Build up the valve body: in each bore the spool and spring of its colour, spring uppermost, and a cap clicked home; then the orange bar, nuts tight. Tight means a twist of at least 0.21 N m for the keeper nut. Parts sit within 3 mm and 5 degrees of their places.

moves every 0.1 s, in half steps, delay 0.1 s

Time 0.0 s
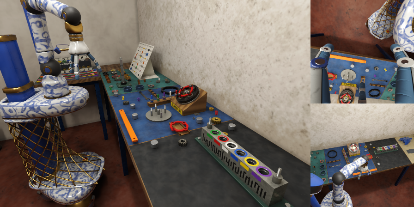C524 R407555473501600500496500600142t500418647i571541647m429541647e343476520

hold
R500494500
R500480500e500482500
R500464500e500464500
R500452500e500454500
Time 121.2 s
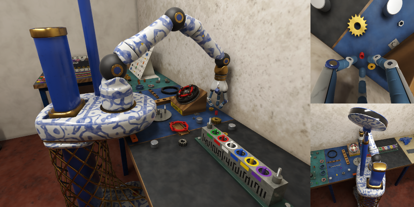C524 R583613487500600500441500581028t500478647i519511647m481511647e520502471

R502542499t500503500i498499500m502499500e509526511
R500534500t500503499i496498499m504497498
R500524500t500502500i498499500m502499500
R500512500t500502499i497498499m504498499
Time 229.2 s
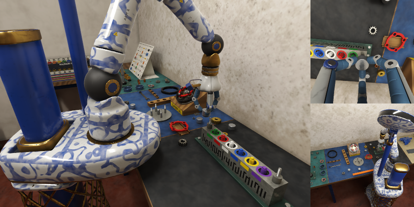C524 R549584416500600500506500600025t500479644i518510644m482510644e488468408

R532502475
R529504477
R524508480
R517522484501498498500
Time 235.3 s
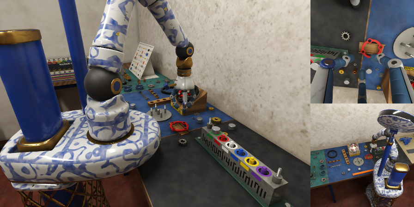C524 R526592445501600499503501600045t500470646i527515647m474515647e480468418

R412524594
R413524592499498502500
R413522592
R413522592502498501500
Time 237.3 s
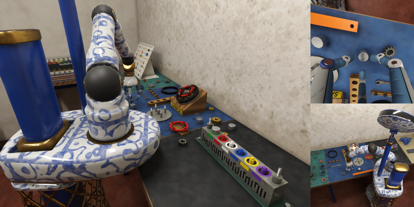C524 R458609518500600499499501600045t500469646i527515647m474515647e447496456

R501514502e494512507
R501530504
R500540506
R501542504t500502500i498499500m502499500
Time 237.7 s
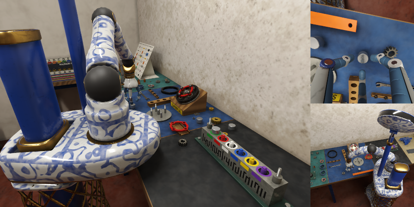C524 R458615518500600499498501600045t500470646i527515647m474515647e447500458

R502536501t500504499i494497498m506497498
R500524500t500516495i479488491m521488491
R501512498t500502500i497498499m503498499
Rt500512495i485491493m515491493
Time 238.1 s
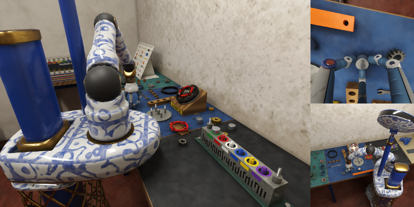C524 R459620519500600499499501600028t500476645i519511644m482511644e447504460

Rt500495502i506504503m494504503
Rt500502500i497499500m503499500
Rt500517493i480489489m520489489
Rt500531482i464479472m536479472
Rt500534479i461478466m538478466
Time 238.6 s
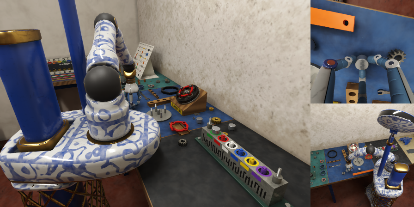C524 R459620519500600499499501600027t500477645i518511645m482511645e447504460

Rt500532479i462478467m537478467
Rt500532480
Ri463478468
hold
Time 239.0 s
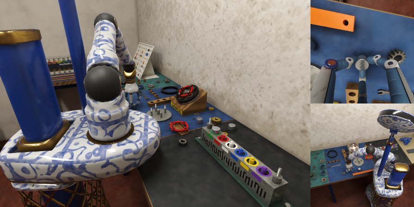C524 R459620519500600500498501600025t500479644i518510644m483510644e447504460

hold
R500474500
R503450497
R518438480
R536438460
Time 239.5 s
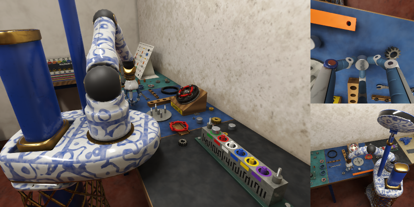C524 R460612517500600500498500600025t500479644i518510644m483511644e448498457

R560446433
R576458413
R585468403e539440448
R587470401e539448448
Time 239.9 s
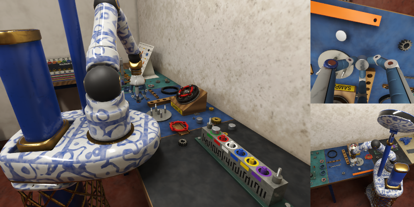C524 R474603501500600500498500600025t500479644i518510644m483511644e455484446

R588472398e541452447
R588472398e544458446
R589474400e542462445
R589476400e539468447
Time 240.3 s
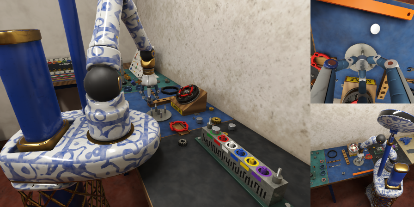C524 R492598480500600500498500600025t500479644i518510644m483511644e464474434

R589476400e539472448
R588476400e537476448
R588476400e534480451
R589476400e534484453
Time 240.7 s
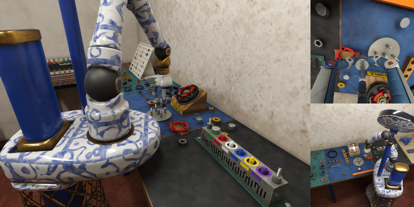C524 R511593459500600500498500600025t500479644i518510644m483511644e472469423

R590476398e532488457
R588476400e529492460
R588476400e530494465
R587476401e533498470
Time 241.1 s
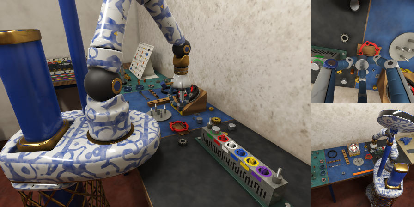C524 R526588440500600500499500600025t500479644i518510644m483511644e477467416

R585478407e534502476
R575482415e534506482
R560488433e528508489
R545492450500500500500
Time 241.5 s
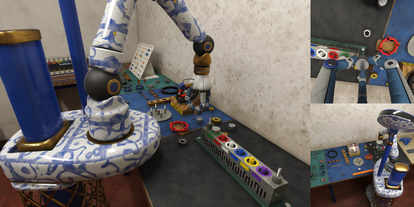C524 R544584420500600500499500600025t500479644i518510644m483511644e485467409

R532496465
R527498468
R539504455
R554512440
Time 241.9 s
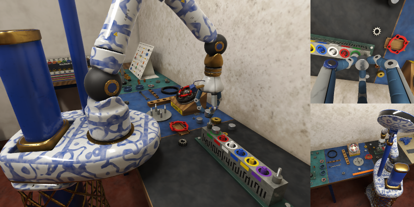C524 R551584412500600500498500600025t500479644i518510644m483511644e490469408

R555526436
R546538446
R527540468
R512536487
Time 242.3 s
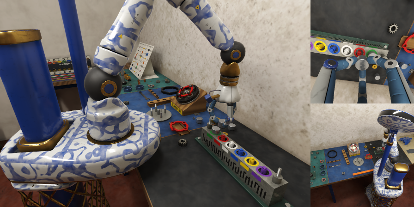C524 R561590401500600500498500600025t500479644i518510644m483511644e499473407

R501520496
hold
hold
hold
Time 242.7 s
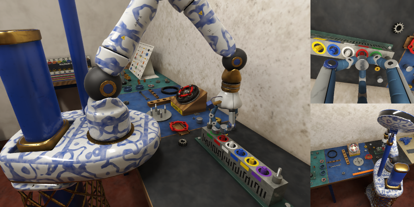C524 R561593400500600500499500600025t500479644i518510644m483511644e503475407

hold
R500510500
R500520500
R500524500
R500524500
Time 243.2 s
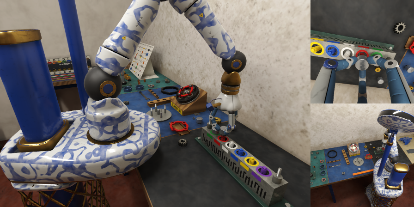C524 R561597400500600500499500600025t500479644i518510644m483511644e505477407

R500522500
R498520499e512512509
R499522498
R500524500
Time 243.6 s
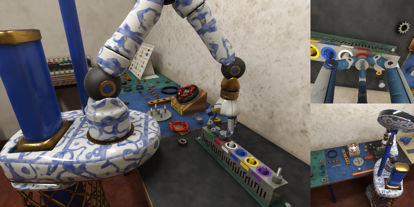C524 R561602400500600500499500600025t500479644i518510644m483511644e508479409

R500524500
R500528500
R500528500
hold
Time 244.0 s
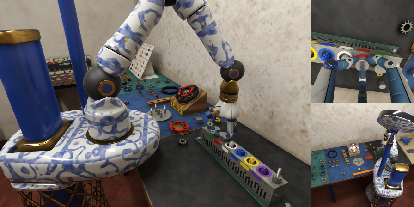C524 R561603400501600500499500600025t500479644i518510643m483511643e509480409

R500518500
R500510500
R500506500
R500502500
R500500500
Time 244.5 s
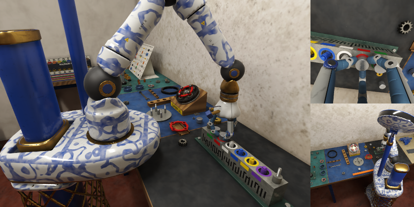C524 R561602400500600500499500600025t500479644i518510644m483510643e508480408

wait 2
Rt500527484i467481475m532481475
Rt500522489i473484482m526484482
R500498500t500516493i479488489m520488489
R500494500t500510496i486492494m513492494
R500492500t500506498i491495497m508495497
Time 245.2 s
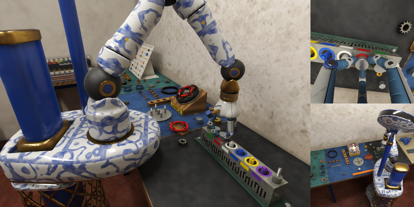C524 R561602400500600500499500600027t500477645i519510645m483511644e508479408

R500490500t500505498i493497497m506496497
Rt500504499i495497498m505497498
Rt500503499i496498498m504498498
Rt500502499i497498498m503498498
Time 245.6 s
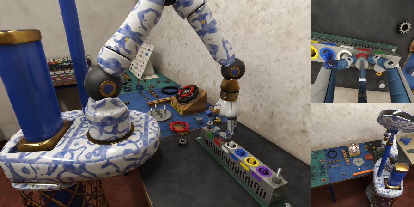C524 R561601400500600500499500600029t500476646i519511646m482511645e507479408

Ri497499499m502498499
Rt500501499i498499499m502499499
R500496500t500501500i499499500m501500500
R500496500t500499500i501500500m500501500
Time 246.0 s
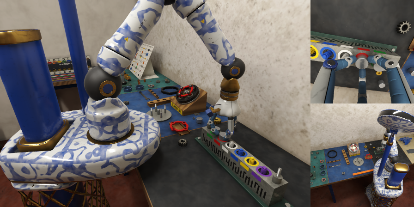C524 R561601400500600500499500600030t500476646i520511646m481511645e507479408

R501496498m499501500
R500492500
R498474501t500499500m499500500
R494456507t500497500i502501500m498501500
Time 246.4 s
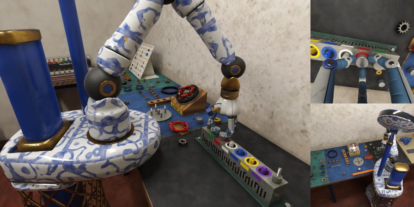C524 R561598401500600500498500600032t500475646i521512646m480512645e505477408

R488452515t500496500i504503500m495502500
R482456522m495503501
R481470526t500498501i503502501m495502501
R481482526i502501501
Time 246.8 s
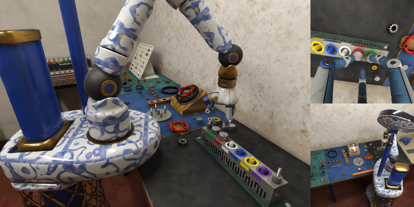C524 R558589405501600500499500600041t500471646i525514646m476514646e498472408

R471488538
R459488551t500499500i501501500
R457490551
R468494541
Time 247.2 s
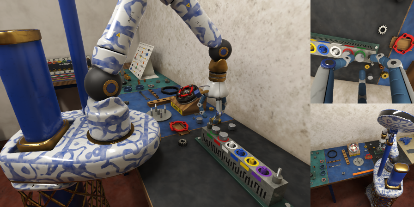C524 R551587414501600500499500600044t500470647i526515647m474515646e491470409

R474500534
R474502534e481498516
R459506553
R441510573
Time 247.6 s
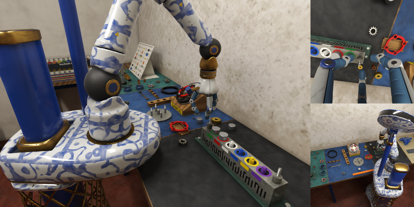C524 R544588422500600500499500600045t500469647i526515647m474515646e487469412

R428516590
R422522597500500500500
R417526598
R414526595
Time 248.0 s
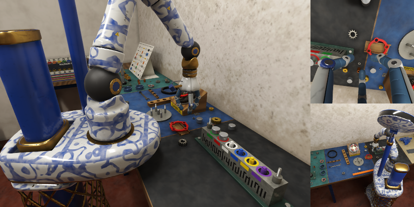C524 R528592442501600499499501600045t500469647i526515647m474515646e480469419

R406528586
R402528579
R395526573e452510539
R390526568
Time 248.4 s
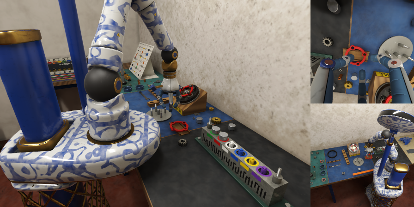C524 R511597458500600499499501600045t500469647i526515647m474515646e474470425

R389528563500502500500
R390528561
R392528562
R394528560
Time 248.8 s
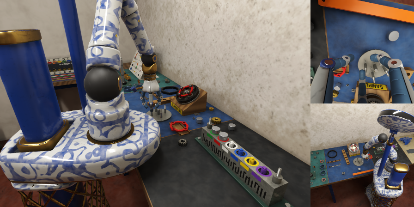C524 R485604473501600499500501600045t500469647i526515647m474515646e460475435

R407526551
R422522541
R446516531
R465512522502500501500
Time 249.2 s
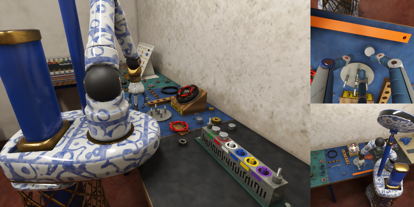C524 R468609482501600499500501600045t500469647i526515647m474515646e452479441

R483506510
hold
hold
hold
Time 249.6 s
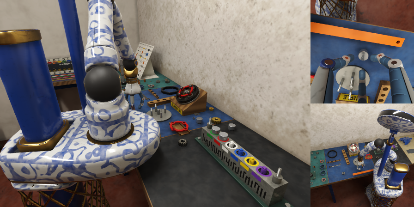C524 R466609483500600499500501600045t500469647i526515647m474515646e450480441

hold
R498514501
R497532503
R497542503
R498542501t500503500i497498500m502499500e498526529
